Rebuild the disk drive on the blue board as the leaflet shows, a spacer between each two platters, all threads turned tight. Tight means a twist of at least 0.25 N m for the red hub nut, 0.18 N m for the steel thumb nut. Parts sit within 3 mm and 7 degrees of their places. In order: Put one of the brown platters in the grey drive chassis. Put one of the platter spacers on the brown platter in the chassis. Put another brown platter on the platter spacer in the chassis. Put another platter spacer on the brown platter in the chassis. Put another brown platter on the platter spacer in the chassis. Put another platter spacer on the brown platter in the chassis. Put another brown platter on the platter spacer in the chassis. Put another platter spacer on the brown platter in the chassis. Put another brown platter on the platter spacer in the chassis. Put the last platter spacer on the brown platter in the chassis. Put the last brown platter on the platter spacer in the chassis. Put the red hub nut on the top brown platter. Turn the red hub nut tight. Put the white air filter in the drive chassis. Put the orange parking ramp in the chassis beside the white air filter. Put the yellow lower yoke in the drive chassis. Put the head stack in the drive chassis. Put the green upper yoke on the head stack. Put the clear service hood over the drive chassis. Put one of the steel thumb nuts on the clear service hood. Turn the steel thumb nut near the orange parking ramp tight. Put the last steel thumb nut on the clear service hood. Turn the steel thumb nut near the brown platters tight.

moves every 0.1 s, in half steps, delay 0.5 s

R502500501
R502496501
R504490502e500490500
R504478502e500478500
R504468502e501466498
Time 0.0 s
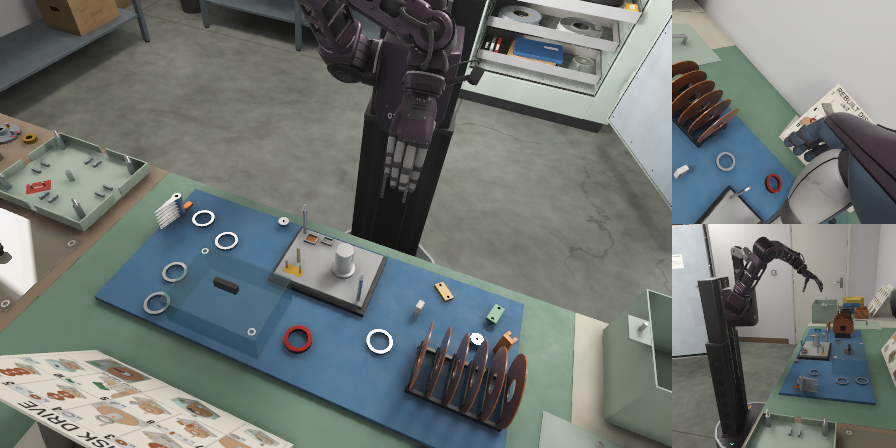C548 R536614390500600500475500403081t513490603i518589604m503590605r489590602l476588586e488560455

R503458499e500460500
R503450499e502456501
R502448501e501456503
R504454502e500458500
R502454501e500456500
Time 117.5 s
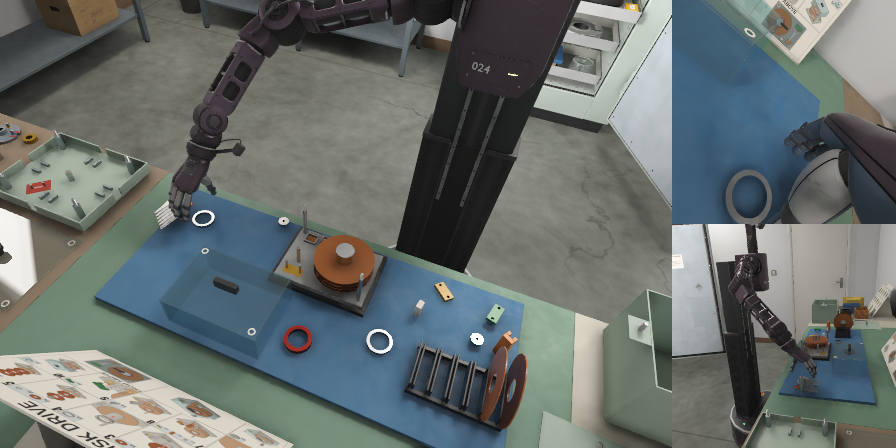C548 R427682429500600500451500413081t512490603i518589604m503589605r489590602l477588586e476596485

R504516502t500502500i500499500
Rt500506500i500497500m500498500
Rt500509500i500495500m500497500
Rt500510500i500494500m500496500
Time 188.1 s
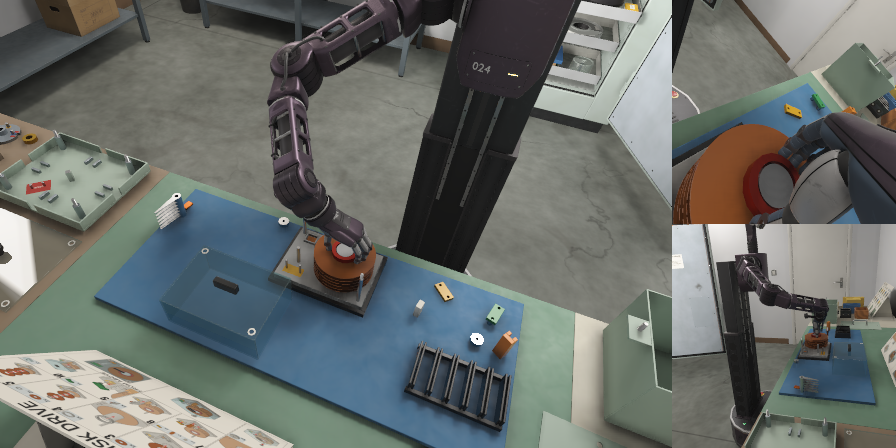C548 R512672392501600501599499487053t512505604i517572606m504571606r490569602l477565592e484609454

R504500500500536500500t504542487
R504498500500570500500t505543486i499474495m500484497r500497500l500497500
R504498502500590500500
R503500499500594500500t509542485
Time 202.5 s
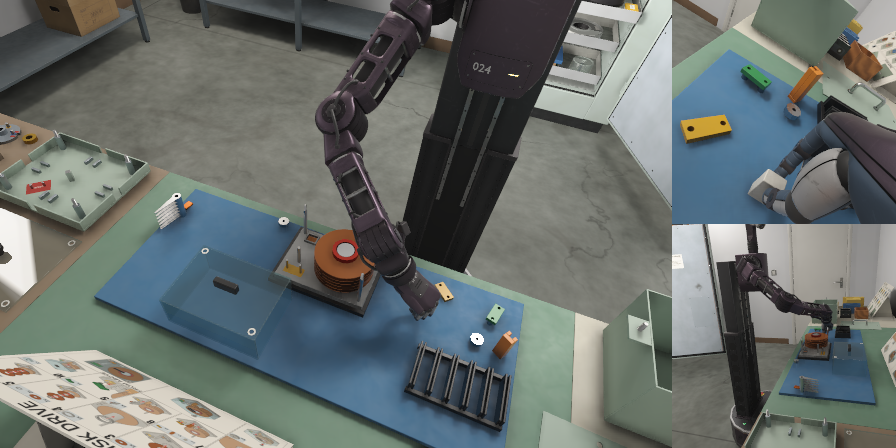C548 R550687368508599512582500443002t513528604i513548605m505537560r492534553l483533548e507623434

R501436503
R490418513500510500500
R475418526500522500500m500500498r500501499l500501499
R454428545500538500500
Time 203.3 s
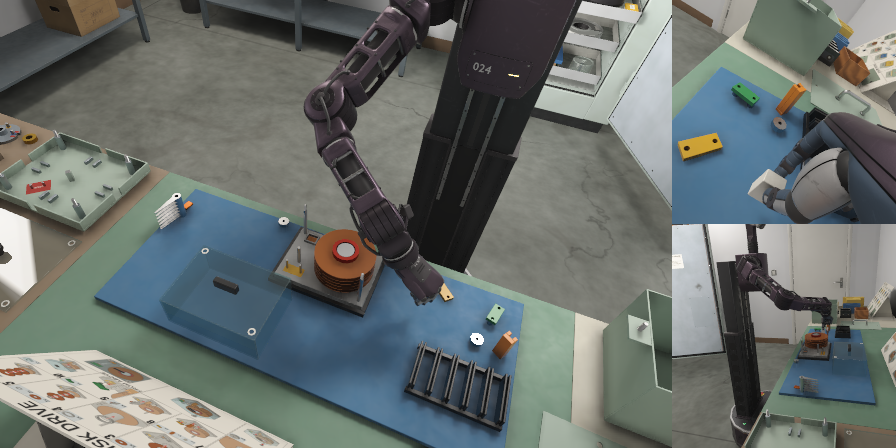C548 R548674369508599511580500439002t513528604i514548605m505537555r492534549l482533544e502619435

R426476571501564498500
R426476571500564500500
R426478571502562501500
R426484571502562501500
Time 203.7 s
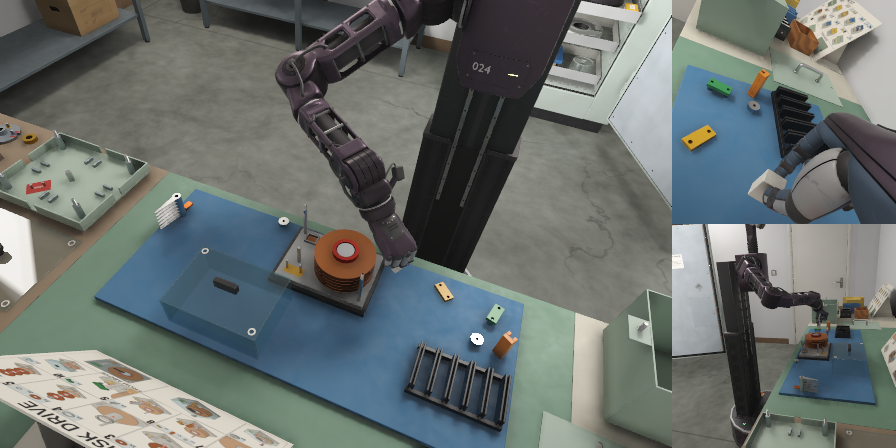C548 R535664381511599507553500415002t513528604i514548605m505537553r492535548l482534543e487612452

R428492568501562498500
R439512558501554498500
R452536546500542500500
R469566527502526501500
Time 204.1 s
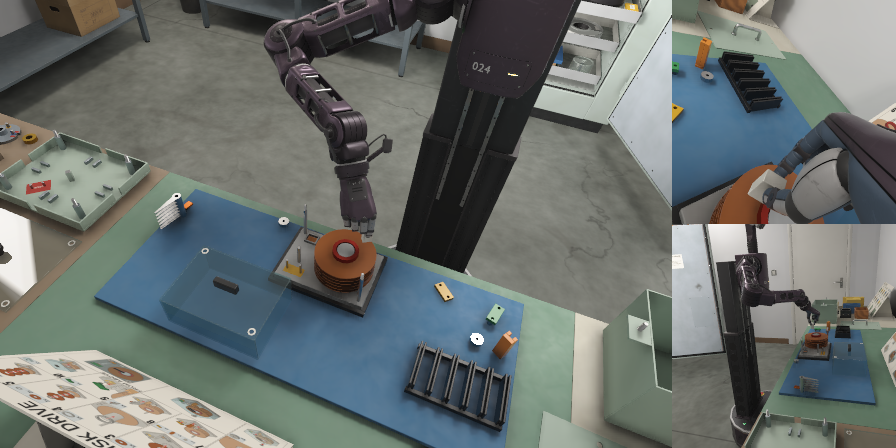C548 R519658396514599501511499401002t513528604i514548605m505538553r491535547l482535543e479606474

R485584513502512501500e508528497
R498580504500504500500
R502564501
R504536502
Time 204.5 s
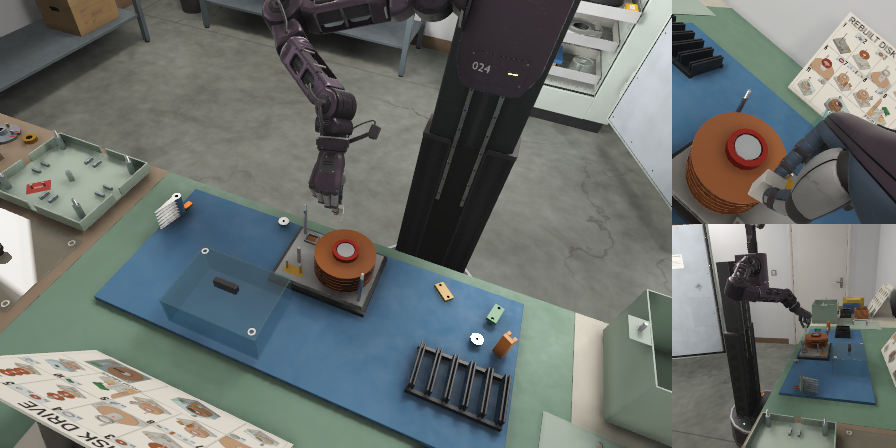C548 R505659409514599495470500404002t513528604i514548605m505538553r491535547l482535543e477598490

R503512499
hold
hold
hold
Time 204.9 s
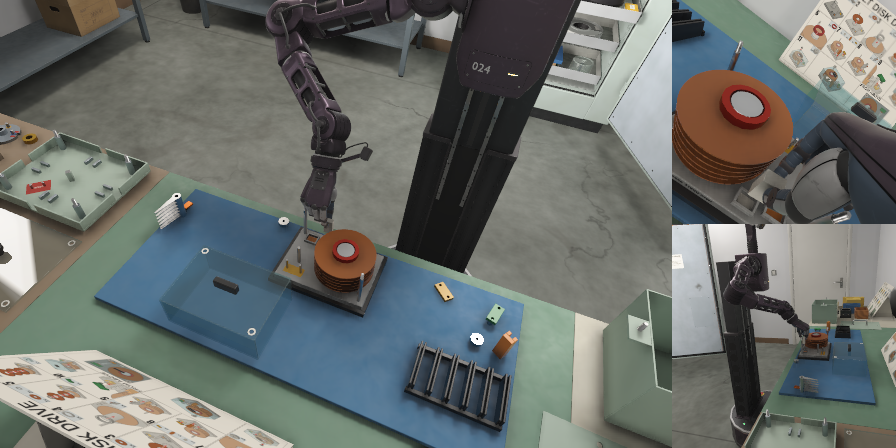C548 R502674411513599494462500407002t513528604i514548605m505538553r491535547l482535543e478602492

hold
hold
R501500498t503511496r500501499
hold
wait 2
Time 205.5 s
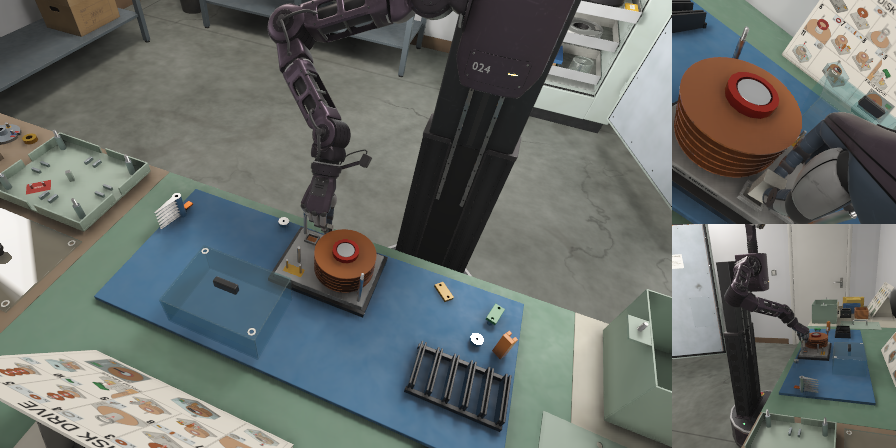C548 R502677411513599494462500407002t513528604i514548605m505538553r491535547l482535543e479605491

R503508499497502501500
R504516497t500511497
R503520499497502501500
R503518499
R503512499
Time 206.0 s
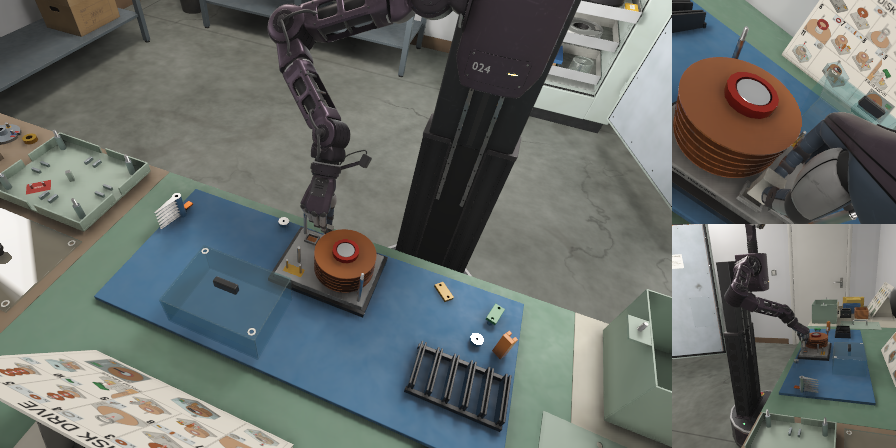C548 R502677411513599494462500407002t514528604i514548605m505538553r491536547l482535542e479605491

hold
hold
hold
Rt501506498i501494498
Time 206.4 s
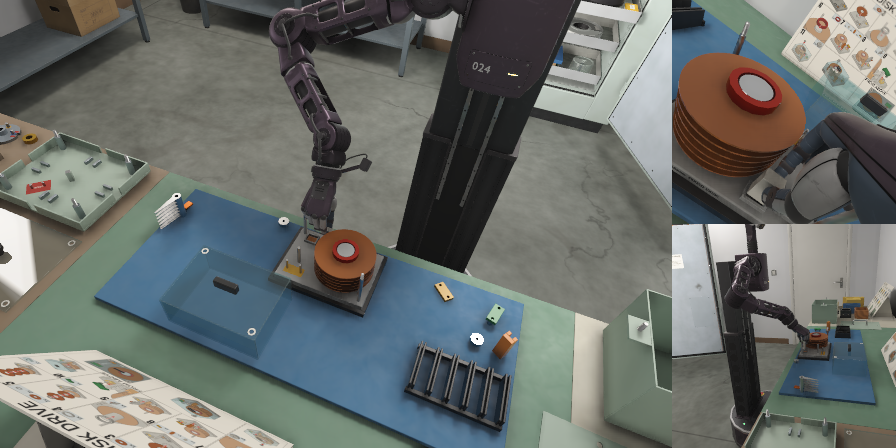C548 R502680411513599493461498408002t514528604i514548605m505538553r491536547l482535542e480607491

Rt501500500i500499500
Rt500498500i500502500
Rt500496500i500504500
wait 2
Rt499500500i499503500m500499504r500499503l500499503
Rm500499503
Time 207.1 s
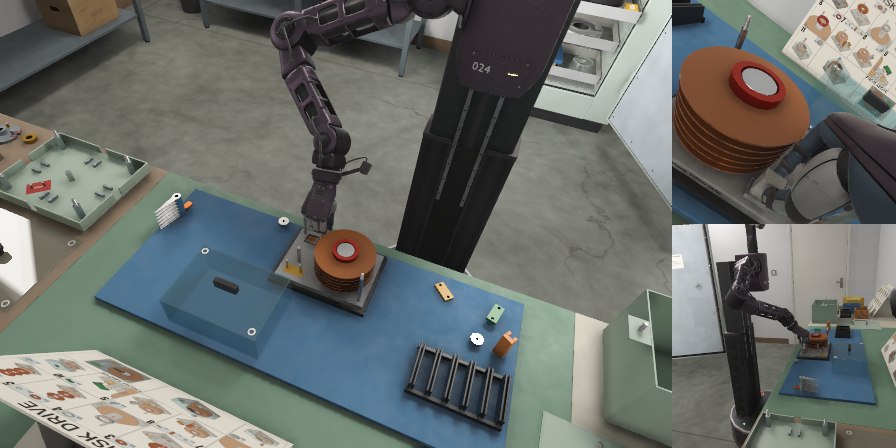C548 R502682411513599492461498408004t514527604i514549606m505538553r491536547l482535542e481608491

R502486501m500499506r500498506l501498505
R502466501m500500504r500499503l500499502
R501444498l501498503
R501428498m500500502r500500502
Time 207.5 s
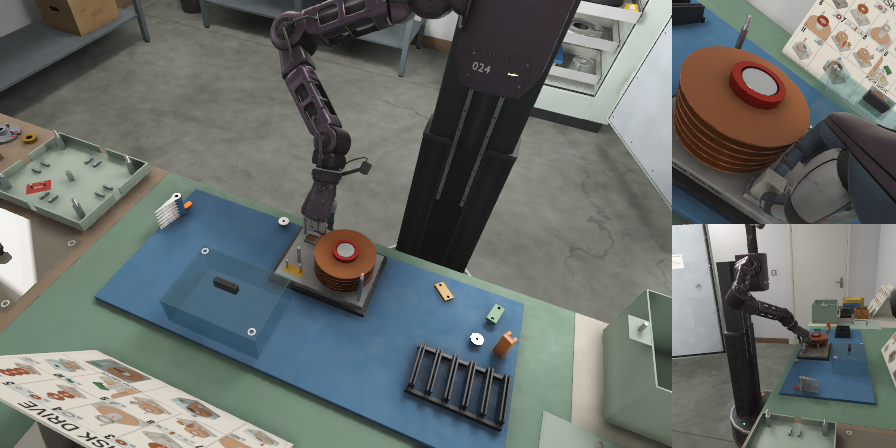C548 R502682411513599492461498408009t513524604i514552606m505538553r491536547l482535542e481608491

R503428499t500499500m500500502r500500503l501499502
R503444499r500500502
R503464499m500500502r500500502
Rl500501501
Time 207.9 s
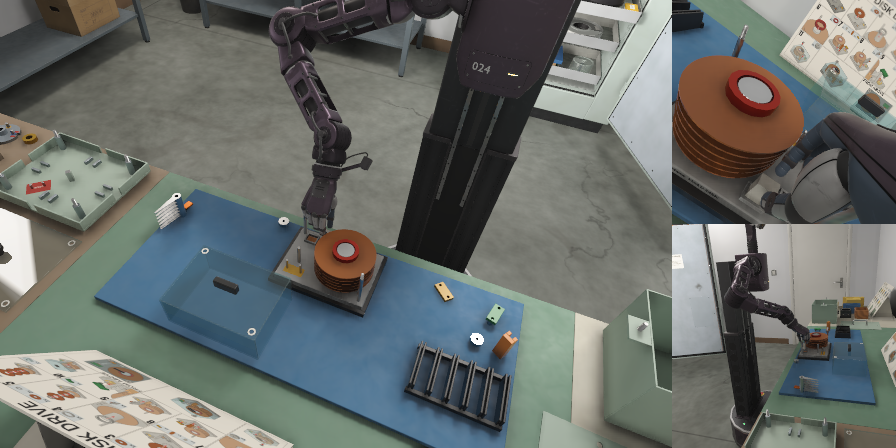C548 R502677411513599492461498408009t512524604i513555606m506537559r491534552l482533547e480607491

hold
hold
hold
B500500501
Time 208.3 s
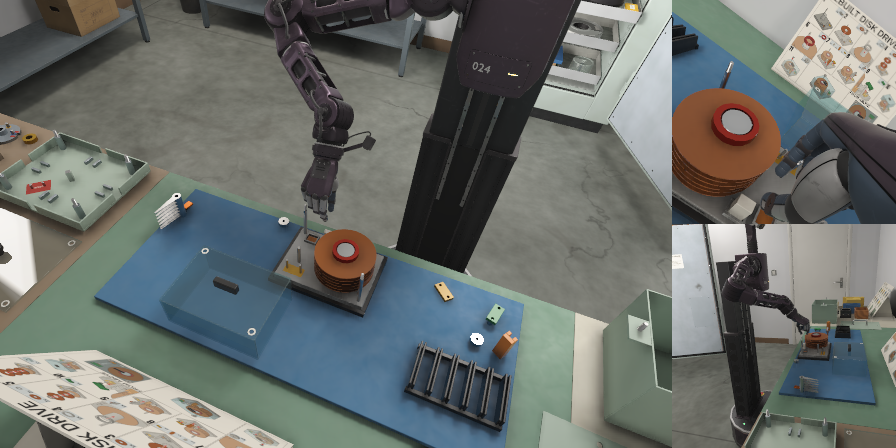C548 R502664411512599492461498408009t512524604i513555606m506537561r491534554l482532549e478599493

B501503511
B501507527
B502512545
B503515558
B503516563
B502515559
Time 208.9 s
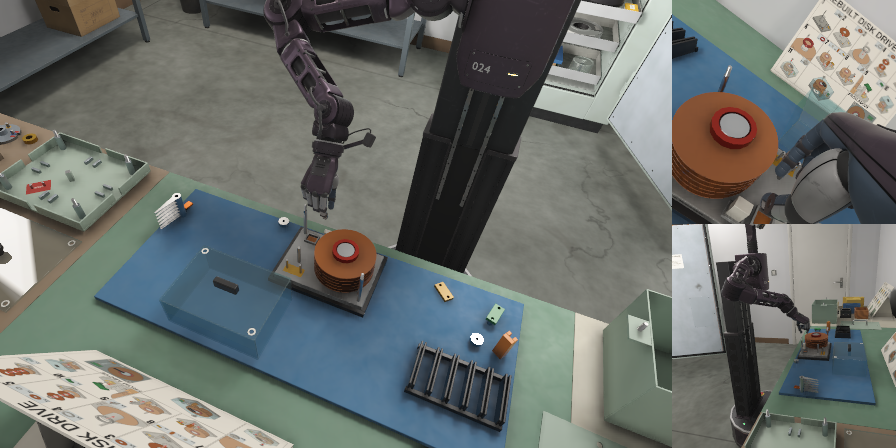C548 R502663411513599492461498408009t512524604i513555606m506536562r491534555l482533550e477598493

B502512547
B502508530
hold
hold
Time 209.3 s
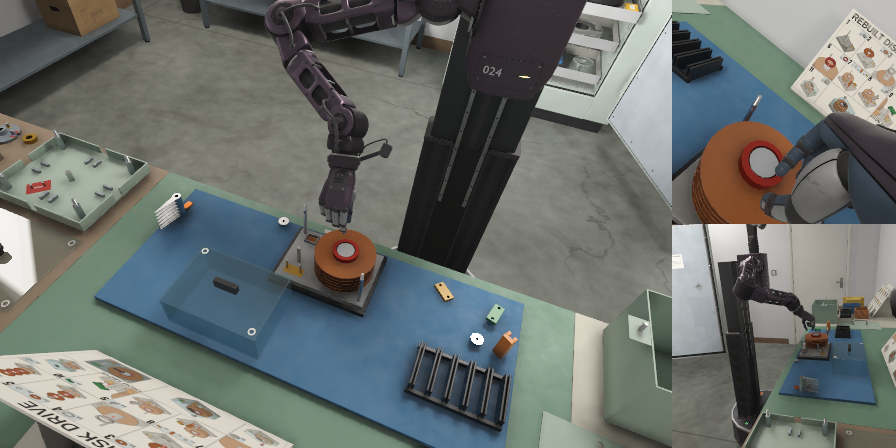C548 R511663401513599493469498405009t512524604i513555606m506536562r491534555l482533550e480598477

hold
hold
R504498500
hold
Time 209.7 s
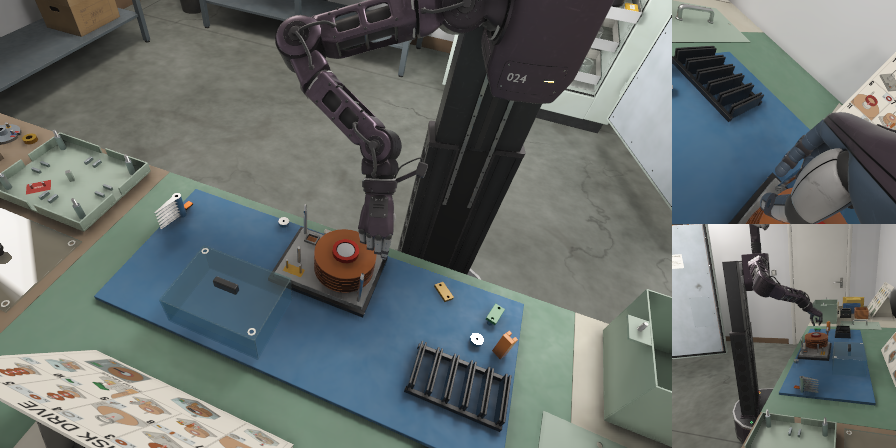C548 R530663386514599496485498401009t512524604i513555606m506536562r491534555l482533550e486598459

hold
hold
R519498489496480503500t500497500i500504500
R540498477494460508500t500494500i500506500
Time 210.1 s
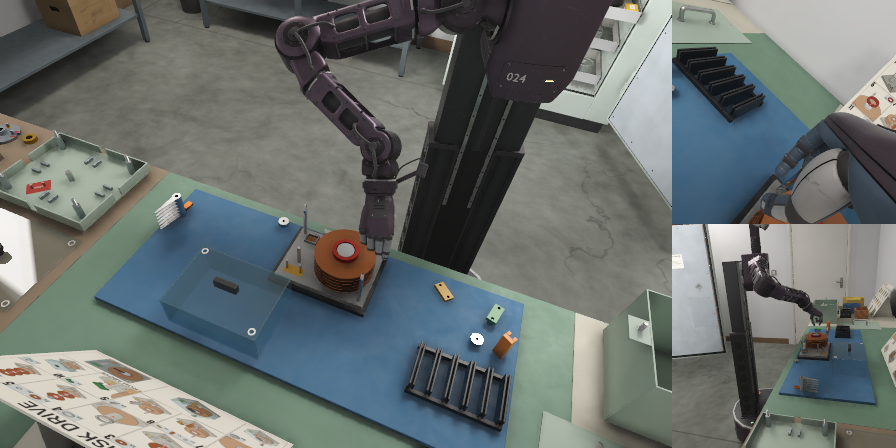C548 R531664385514599496485498401009t512524604i513555606m506536562r491534555l482533550e486598459

R553496468490446511500
R557496465490442511500
R557496465490440511500
R556496467490440511500
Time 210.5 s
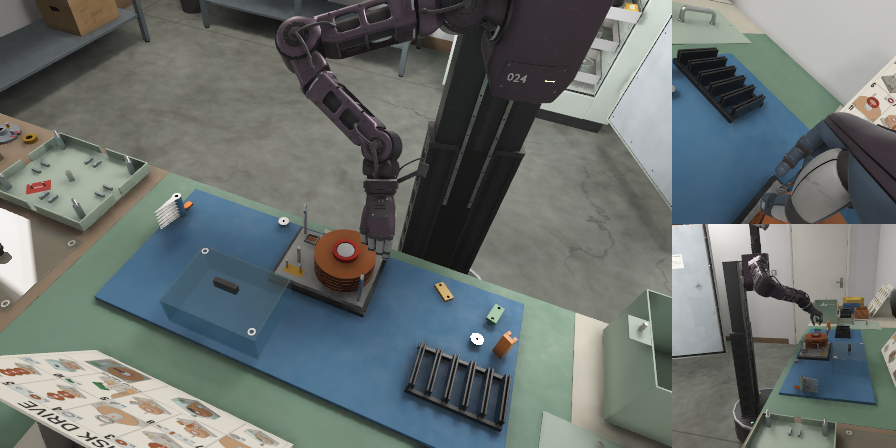C548 R531663385514599496486498401009t512524604i513555606m506536562r491534555l482533550e486598459

R556496467490438511500
R556496467490438511500
R556496467490440511500
R556496467490438513500
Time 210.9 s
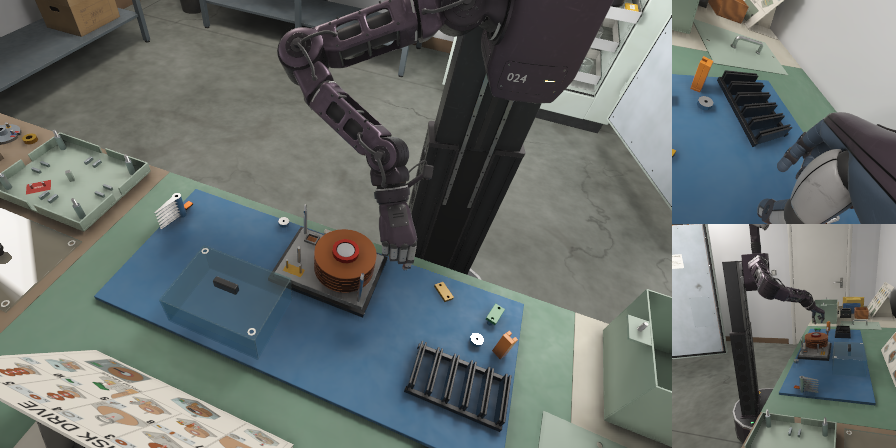C548 R540663379509599494520492402018t512518604i513560606m506536562r491534555l482533550e488602453

R556496467490438513500
R556496467490440511500
R558496468490438511500
R558496468489438510500
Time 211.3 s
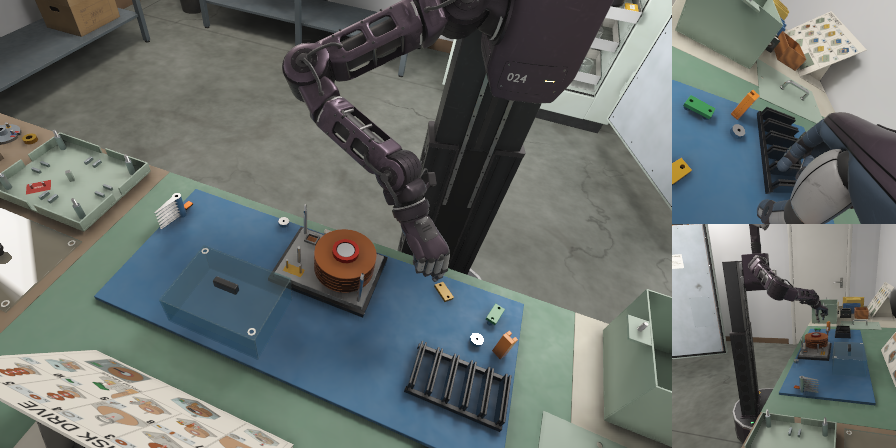C548 R550662373505599491555490417018t512518604i513561606m506536562r491534555l482533550e491604442

R556496467489438510500
R556496467488438507500
R555496469487440505500
R552500469486440502500e558506448
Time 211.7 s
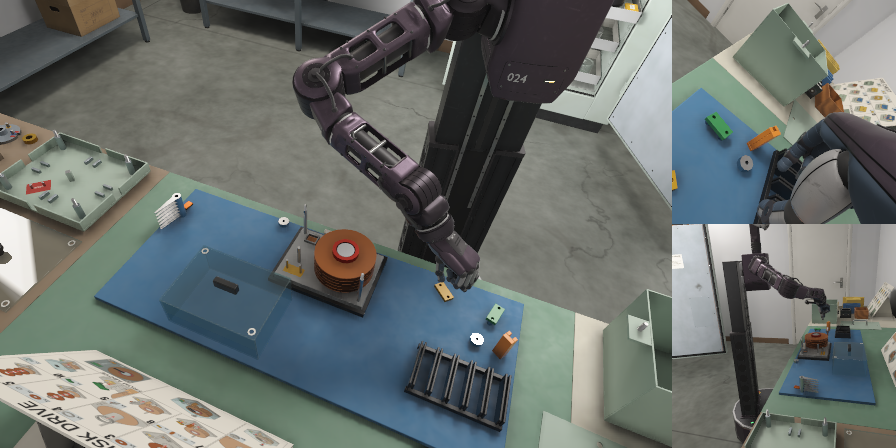C548 R562662365502599485588491454018t512518604i513561606m506536562r491534555l482533550e497604428

R550500470485442499500
R547504471487446500500
R542510476488454501500
R534518479490462502500
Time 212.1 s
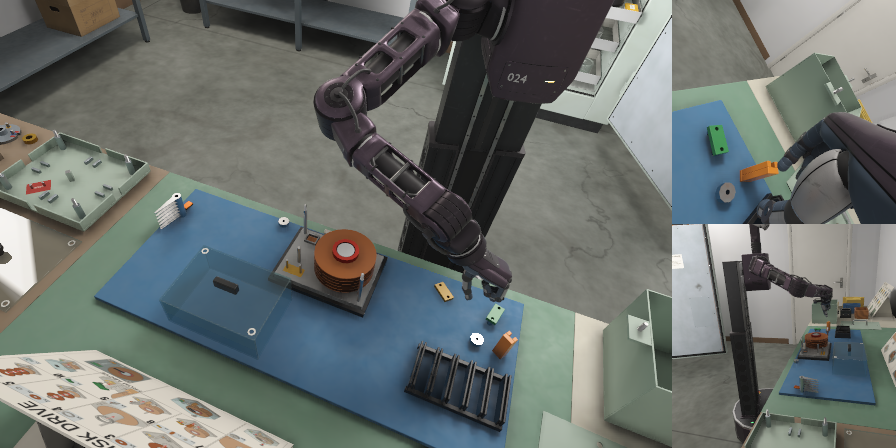C548 R572661359503598479600495492018t512518604i513561606m506536562r491534555l482533550e508606415

R521530488493476501500
R511540496
R504530502498498499500
hold
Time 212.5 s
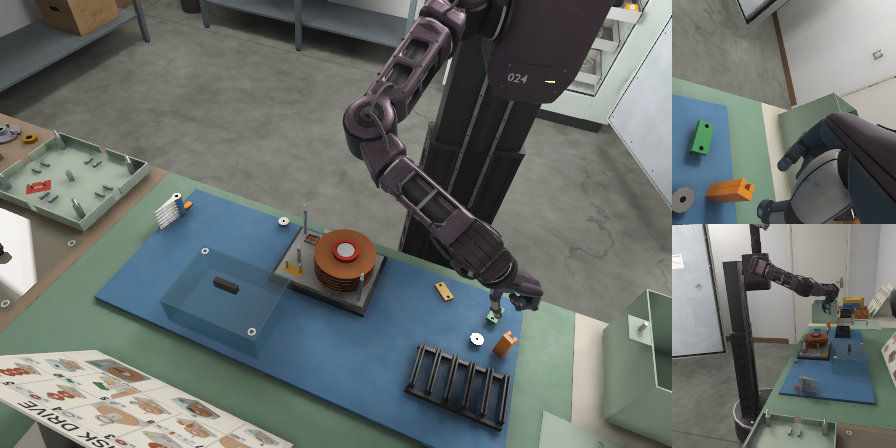C548 R584661351514595473592497538018t512518604i513561606m506536562r491534555l482533550e521607405

hold
hold
hold
hold
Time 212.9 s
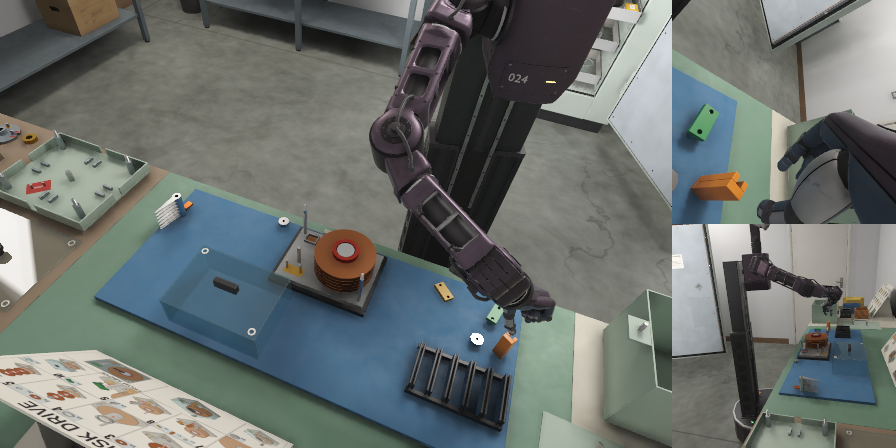C548 R589667348519594472584500555018t512518604i513561606m506536562r491534555l482533550e530611400

hold
R503498504
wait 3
R501518503
R501536503
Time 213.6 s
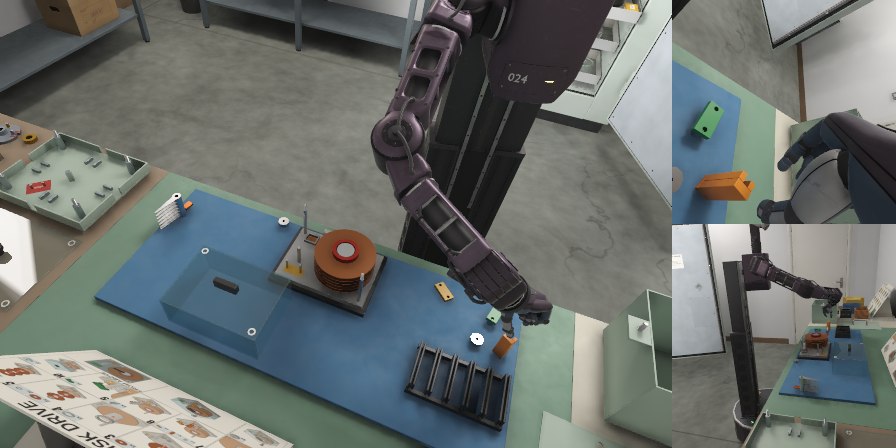C548 R589669348519594471584500555018t512518604i513561606m506536562r491534555l482533550e531611401

R501542503
R502534501499502502500
R502532501
R502528501
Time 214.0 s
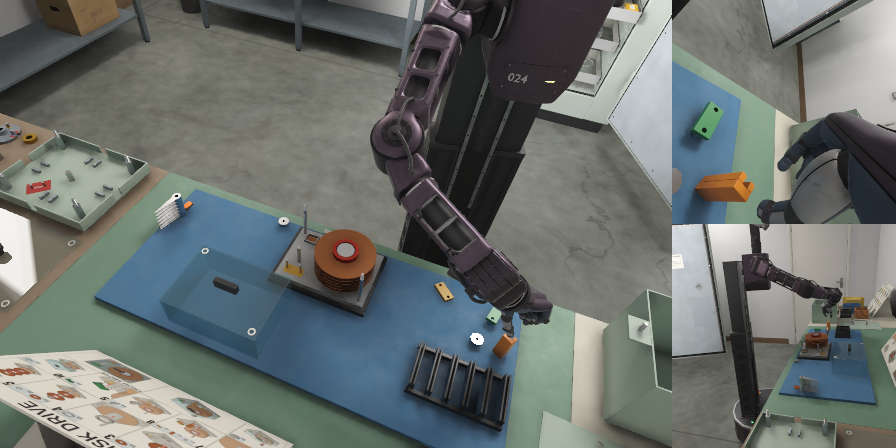C548 R589669348519594471584500555018t512518604i513561606m506536562r491534555l482533550e531611401

R501516503
hold
hold
R504500502
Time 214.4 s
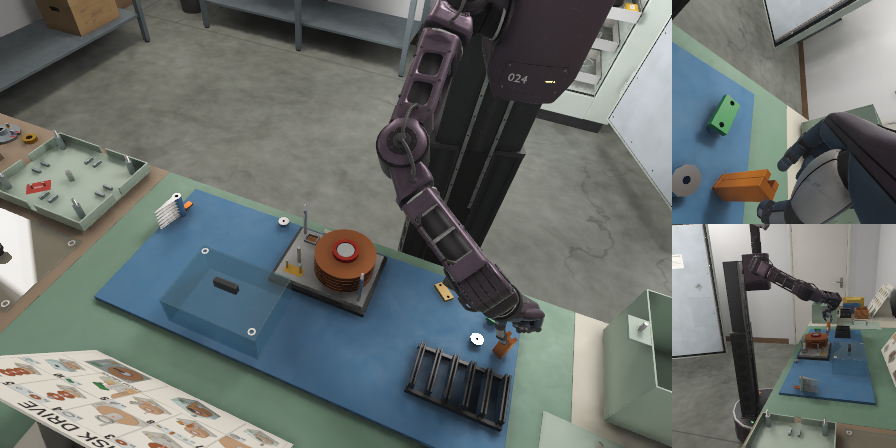C548 R589677348519594471584500554018t512518604i513561606m506536562r491534555l482533550e533615402

Rt501505500i500494500
hold
Rt500504500i500494500
Rt500503501i500494500
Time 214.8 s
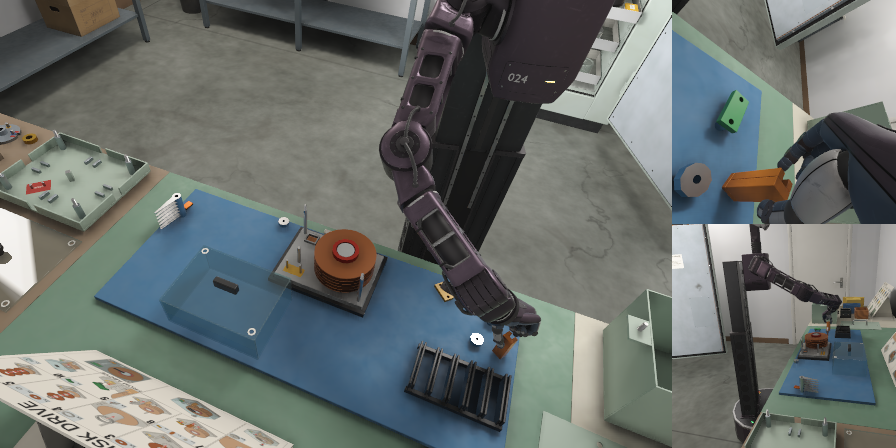C548 R588680348519594471584500554018t512518604i513561606m506536562r491534555l482533550e535617402

Rt500503500i501494500
Rt500504500i501494500
Rt500505500i501494500
Rt500504499i500495498
Rt501508497i501491496m500500499r500500498l500500499
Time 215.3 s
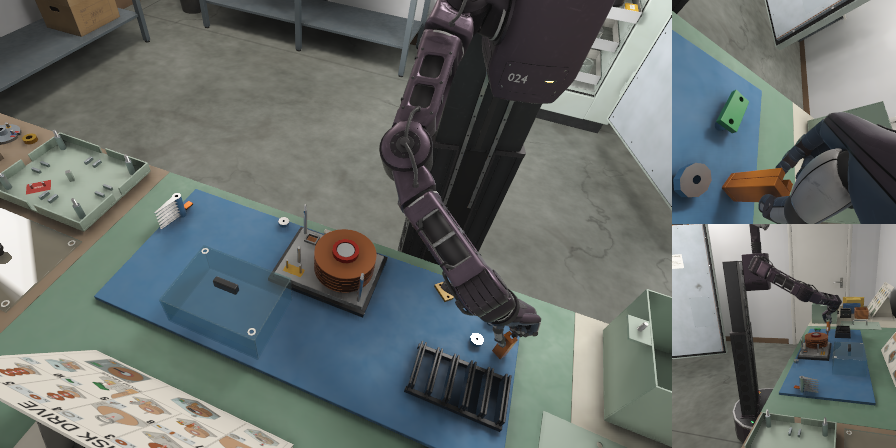C548 R589680348518594471584500554011t513522604i513555606m506536562r491534555l482533550e535617402

Rt501513496i502488495m500500497l501500498
Rr500500497
Rm500500497l501500498
Rm500500497r500500498l500500498
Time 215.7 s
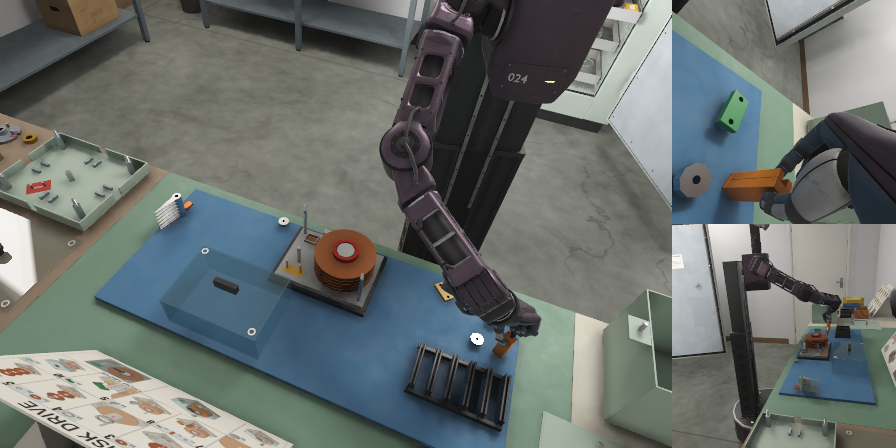C548 R589680348518594471584500554007t513524605i513551606m506536562r491534555l482533550e535617402

Rr500500498l500500498
hold
R501494503m500500497r500500498l500500498
R495474506500506500500e472484502
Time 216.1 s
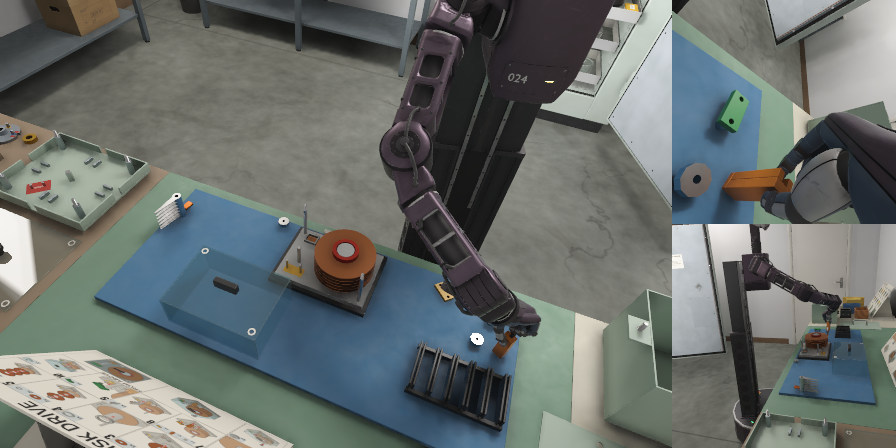C548 R589680348518594471584500554005t513525604i514549605m506537559r492534553l483533548e535617402

R483452512500514500500e444474511
R463450527500528500500t502511497m500501498r500501498l500501498
R445462540500542500500
R430470553500556500500
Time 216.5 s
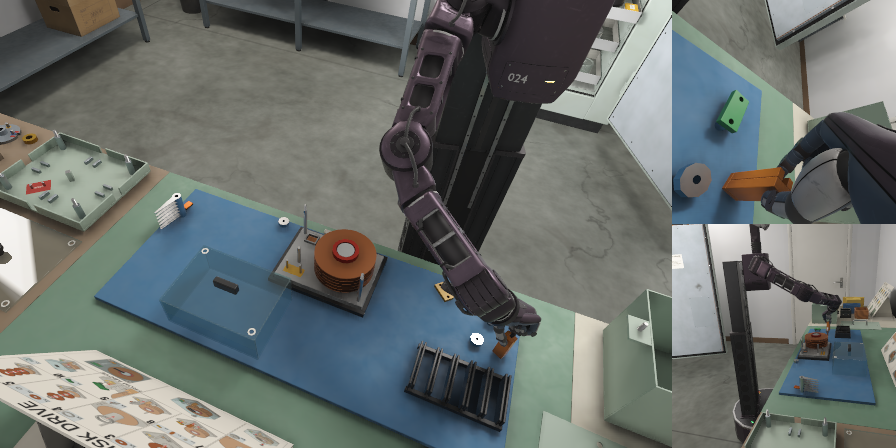C548 R589680348518594471584500554005t513526604i514549605m506537557r492534551l482533546e535617402

R426472558501562498500
R422474561501564498500r500501499l500501500
R425476560501564498500
R425476560503564499500
